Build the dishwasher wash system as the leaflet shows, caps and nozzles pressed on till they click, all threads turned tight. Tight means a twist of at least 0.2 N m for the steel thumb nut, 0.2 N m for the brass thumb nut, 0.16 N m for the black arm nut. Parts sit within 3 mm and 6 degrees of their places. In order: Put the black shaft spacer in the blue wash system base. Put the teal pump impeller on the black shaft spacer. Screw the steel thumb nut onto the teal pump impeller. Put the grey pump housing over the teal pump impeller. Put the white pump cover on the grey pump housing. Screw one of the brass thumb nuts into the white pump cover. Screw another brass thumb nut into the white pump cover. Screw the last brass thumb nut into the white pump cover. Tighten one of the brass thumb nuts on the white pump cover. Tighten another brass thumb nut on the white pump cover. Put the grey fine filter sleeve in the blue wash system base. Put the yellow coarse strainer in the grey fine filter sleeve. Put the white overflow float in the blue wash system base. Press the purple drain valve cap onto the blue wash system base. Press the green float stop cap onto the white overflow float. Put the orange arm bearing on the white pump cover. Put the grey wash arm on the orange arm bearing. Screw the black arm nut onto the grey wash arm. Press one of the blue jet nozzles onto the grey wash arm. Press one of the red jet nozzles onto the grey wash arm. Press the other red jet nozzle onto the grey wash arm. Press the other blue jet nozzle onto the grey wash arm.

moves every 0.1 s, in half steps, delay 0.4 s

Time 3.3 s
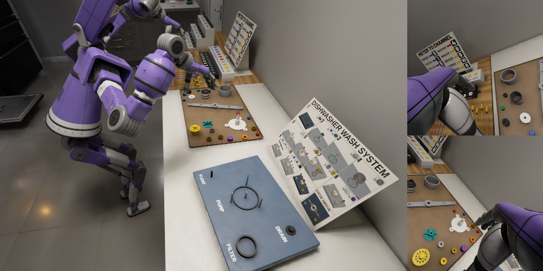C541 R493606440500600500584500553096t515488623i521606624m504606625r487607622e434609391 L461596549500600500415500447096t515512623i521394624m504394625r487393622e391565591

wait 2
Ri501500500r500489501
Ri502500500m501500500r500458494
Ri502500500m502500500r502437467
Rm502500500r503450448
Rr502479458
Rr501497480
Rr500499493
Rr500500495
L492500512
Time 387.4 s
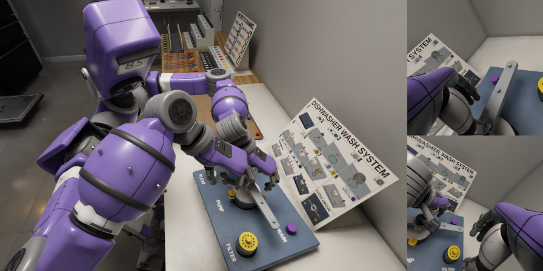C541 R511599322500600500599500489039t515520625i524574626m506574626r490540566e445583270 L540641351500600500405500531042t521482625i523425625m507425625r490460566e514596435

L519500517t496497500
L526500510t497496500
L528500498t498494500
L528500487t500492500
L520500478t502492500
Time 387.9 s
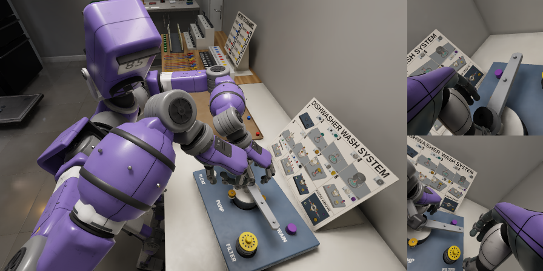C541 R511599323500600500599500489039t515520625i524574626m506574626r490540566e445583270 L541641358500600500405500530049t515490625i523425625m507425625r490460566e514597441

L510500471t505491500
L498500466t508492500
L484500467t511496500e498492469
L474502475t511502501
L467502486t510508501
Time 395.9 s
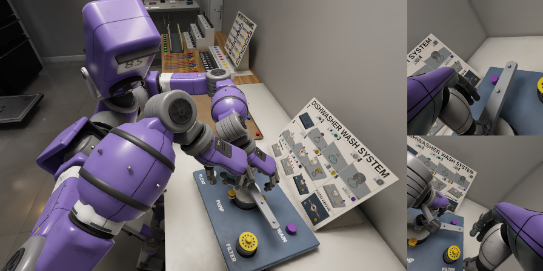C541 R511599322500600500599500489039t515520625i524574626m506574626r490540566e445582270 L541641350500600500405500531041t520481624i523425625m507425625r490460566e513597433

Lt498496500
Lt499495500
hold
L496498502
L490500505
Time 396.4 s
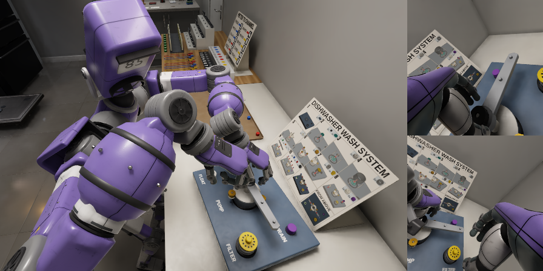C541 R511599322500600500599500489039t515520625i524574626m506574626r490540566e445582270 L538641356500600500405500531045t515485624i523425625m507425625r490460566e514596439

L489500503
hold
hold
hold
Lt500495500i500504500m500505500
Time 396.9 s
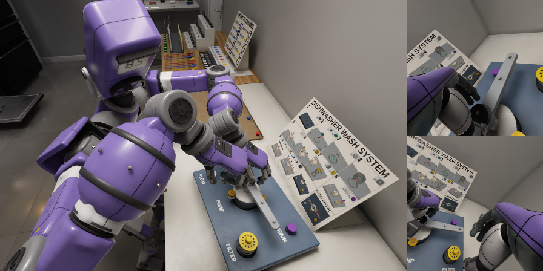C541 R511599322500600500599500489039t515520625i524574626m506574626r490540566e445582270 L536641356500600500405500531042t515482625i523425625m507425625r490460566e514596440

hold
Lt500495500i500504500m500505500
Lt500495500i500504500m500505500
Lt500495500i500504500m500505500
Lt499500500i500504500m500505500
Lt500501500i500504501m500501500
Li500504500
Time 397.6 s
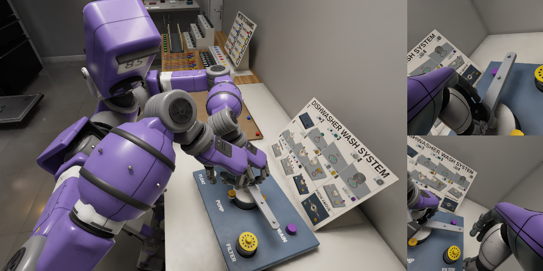C541 R511599322500600500599500489039t515520625i524574626m506574626r490540566e445582270 L536641356500600500405500531032t515477625i523429625m507431625r490460566e514596440

Lt500497499i500500499m500502499
Lt501488497i499503498m499506498r500500499
Lt501480495i499508498m499510497r500500497
Lt501483496i499508498
L500500500500506500500r500500497
L500500500500518500500r500500497
L500498500500526500500
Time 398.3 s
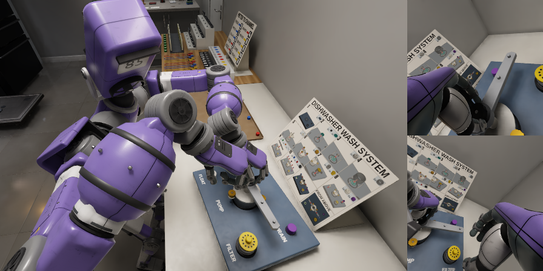C541 R511599322500600500599500489039t515520625i524574626m506574626r490540566e445582270 L536641356500600500405500531025t515474624i523434625m506435625r490460564e514596440

L500498500500528500500r500499497
L500498500500528500500
L500498500500528500500t500484496m500508497r500499497
L500498500500528500500
L500498500500528500500
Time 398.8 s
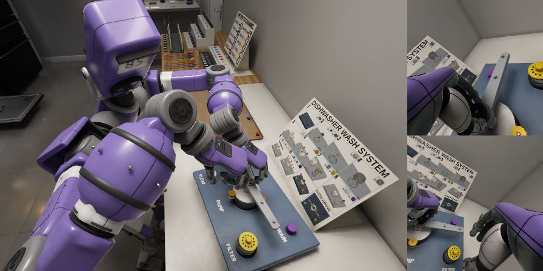C541 R511599322500600500599500489039t515520625i524574626m506574626r490540566e445582270 L536641356500600500411500546024t516474624i523435625m506435626r490459560e514597443

L500498500499528501500t499484496r500499499
L500498500499528501500e498500517
L500498500500528500500
L500498500500526500500
L500498500500526500500
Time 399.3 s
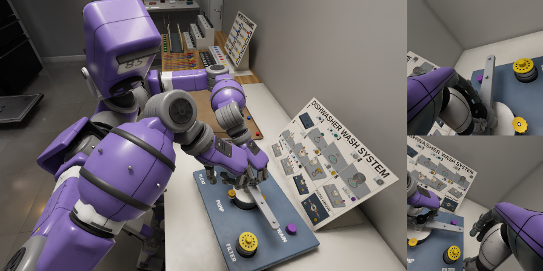C541 R511599322500600500599500489039t515520625i524574626m506574626r490540566e445582270 L536641356500600500426500567024t516474624i523435625m506435626r490458557e513599448

L500498500500528500500
L500498500500528500500
L500498500500528500500
L500498500500528500500
L500498500499528501500
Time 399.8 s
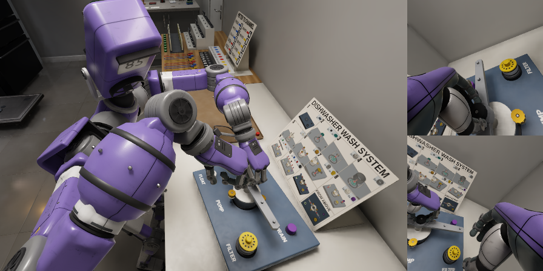C541 R511599322500600500599500489039t515520625i524574626m506574626r490540566e445582270 L536641356500600500446500584024t516474624i523435625m506435626r490457556e513600451

L500498500499526501500
L500498500500528500500
L500498500500528500500t498484495i499506498m500508496r500499499e500502497
L500498500500528500500
L500498500500528500500
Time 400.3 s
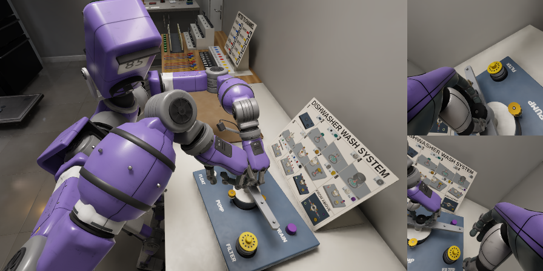C541 R511599322500600500599500489039t515520625i524574626m506574626r490540566e445582270 L536641356500600500469500595024t516474624i523435625m506435626r490457556e513603451

L500498500500528500500t498483495i499507498m500509496
L500498500500528500500
L500498500500528500500
L500498500500528500500t499484496i499506499m500509497
L500498500500528500500t499483496i499507499
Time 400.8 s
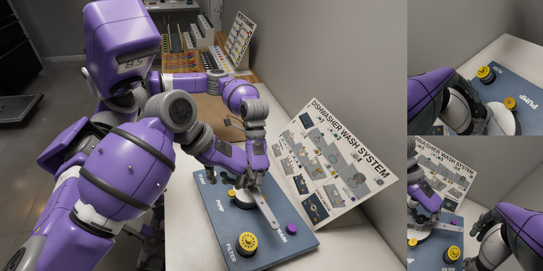C541 R511599322500600500599500489039t515520625i524574626m506574626r490540566e445582270 L536641356500600500495500600024t515474624i523435625m506435625r490457555e513605449

L500498500500528500500t499484496i499506499
L500498500500528500500i499507498
L500498500500520500500m500509496
L501498499501510499500
Li499506498
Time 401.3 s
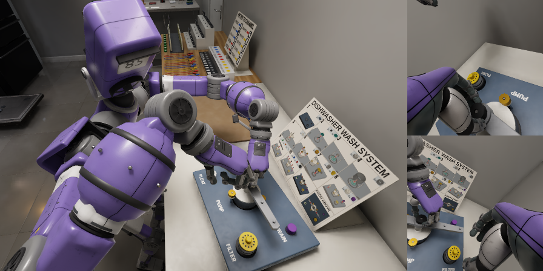C541 R511599322500600500599500489039t515520625i524574626m506574626r490540566e445582270 L536641356500600500521500598024t515474624i523435625m506435626r490457555e514607444

L500498500500500500500t500483495i499507498m500509496
Lt500481494i499508498m500510496
L500498500500498500500t500490498i499504499m500505498
L500498500500494500500t500501500i499500500m499500500
L501498499500494500500i500499500m500499500
L503496500t500501500i500498500m500499500
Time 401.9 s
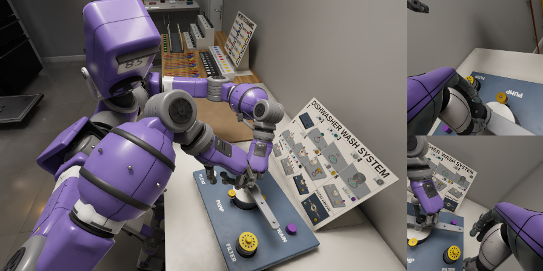C541 R511599322500600500599500489039t515520625i524574626m506574626r490540566e445582270 L536641356500600500531500595024t515474624i524435625m507435625r490456555e514607442

L501496501500478500500t500501500i500498500m500498500e501486517
L500498500500440500500t500502500i500497500m500497500
L499500501500412500500t500507500i500493500m500492500r500502504
L499500501500406500500t500505500r500503506
L497500500500402500500r500502507e498482514
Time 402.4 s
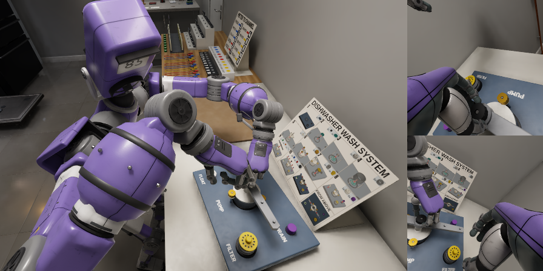C541 R511599322500600500599500489039t515520625i524574626m506574626r490540566e445582270 L536641356500600500526500597029t515476625i524432625m506433626r490456555e514606444

L499500499500400500500r500501506
L500500497499394499500r500500504
L500498497499392499500r500500503
L500500500500410500500
L500502500500452500500
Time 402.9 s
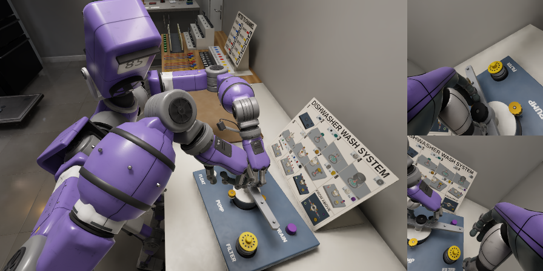C541 R511599323500600500599500489039t515520625i524574626m506574626r490540566e445582270 L536640356500600501456499590041t514482625i523425625m506425626r490459561e513601451

L500504500
hold
hold
L500502500
hold
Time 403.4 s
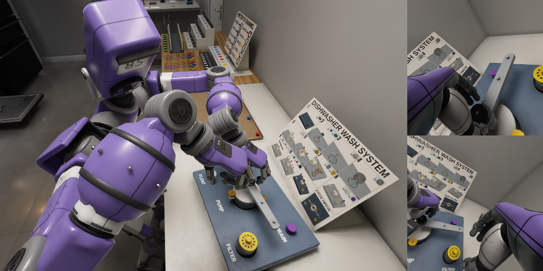C541 R511599322500600500599500489039t515520625i524574626m506574626r490540566e445582270 L536640356501600499405501531042t514482625i523425625m506425626r490459566e514598440

Lt501495500i500504500m500505500
L500500500t501494500i500505500m500506500
Lt500494500i500505500m500506500
Lt500495500i500505500m500506500
Lt500495500i500505500m500506500
Lt500500499i500505500m500506500
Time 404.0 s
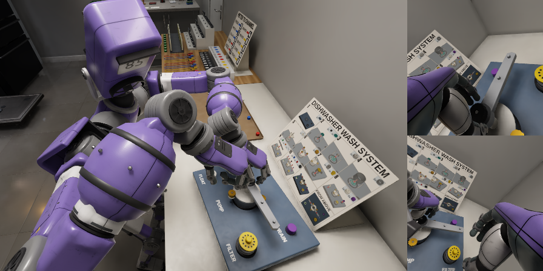C541 R511599322500600500599500489039t515520625i524574626m506574626r490540566e445582270 L536641356500600500405500531037t515480625i523427625m506428626r490459566e514598440

Li500505500m500501499
Lt500494499i500501500m500503499
Lt501484497i499504498m500506497r500500498
Lt502480496i499506498m500509497r500500497
L500500500500504500500i499507498
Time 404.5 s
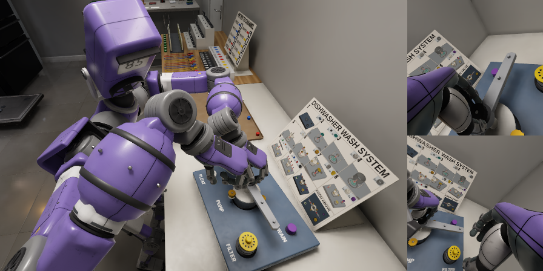C541 R511599322500600500599500489039t515520625i524574626m506574626r490540566e445582270 L536641356500600500405500531027t515477624i524435626m506434626r490459566e514598440

L500500500500514500500r500500497
L500500500500524500500r500500497
L501500499500528500500t501483495
L501500499500528500500t500483495r500499497
L501500499500528500500t500482495i499508498m499510496
L500500500500528500500t500479494i499509498r500499497
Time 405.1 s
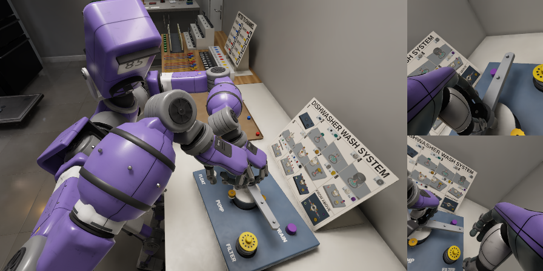C541 R511599322500600500599500489039t515520625i524574626m506574626r490540566e445582270 L536641356500600500406500535024t516474625i524434625m507435626r490459563e514598441

L500500500500528500500t500477493i499510497m499511495
L499500499500528500500t500476492m500511495r500499498e498500517
L501500499500528500500
L501500499500528500500r500499499
L499500499499528501500t497477493
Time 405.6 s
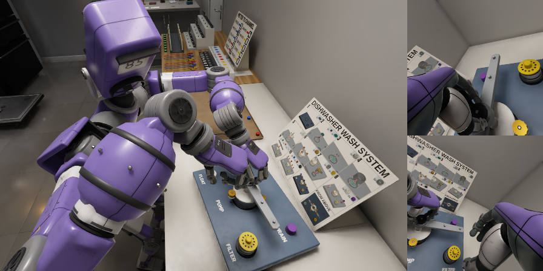C541 R511599323500600500599500489039t515520625i524574626m506574626r490540566e445582270 L536641356500600500419500558024t517474625i524435625m506435626r490458558e514600446

L499500499499528501500
L500500497500530500500
L499500499500530500500
L499500499500530500500t495477492m500510496
L499500499500528500500
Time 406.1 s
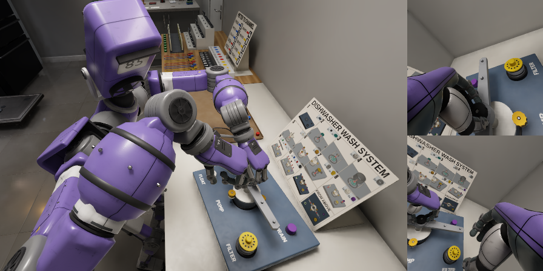C541 R511599323500600500599500489039t515520625i524574626m506574626r490540566e445582270 L536641356500600500436500577023t519473624i524435625m506436625r490457556e513601450

L499500499500528500500t493477492i498511496
L499500499500530500500
L499500499500530500500t491478492e500502497
L499498499500530500500
L499498499500530500500
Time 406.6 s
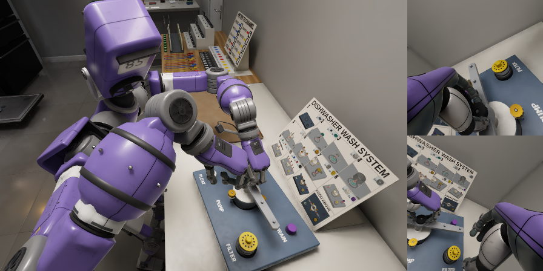C541 R511599323500600500599500489039t515520625i524574626m506574626r490540566e445582270 L536641356500600500458500591023t520473624i524434625m505436625r490457556e513603451

L503500500500530500500t490477492i499510497
L503500500500528500500
L504500501500528500500
L504500501500530500500t487477492i499508498
L504500501500530500500
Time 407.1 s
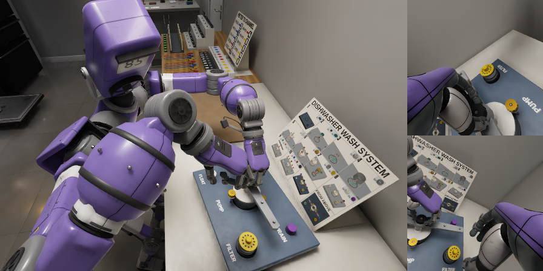C541 R511599322500600500599500489039t515520625i524574626m506574626r490540566e445582270 L536641356500600500486500599022t520473624i523436624m505436625r490457556e513605449

L504500501500530500500
L510500501501528499500
L510500501501528499500
L508500500500524500500
L507500498500514500500
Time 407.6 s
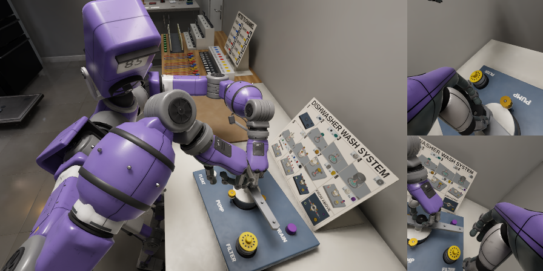C541 R511599323500600500599500489039t515520625i524574626m506574626r490540566e445582270 L535641356500600500510500600021t521472624i523437624m506435625r490457556e513607446

hold
hold
L507500498501496499500t493486496i500504499m501507498
L507500498501494499500t499498500i500501500m500501500
L507498498t500501500i500499500m500499500
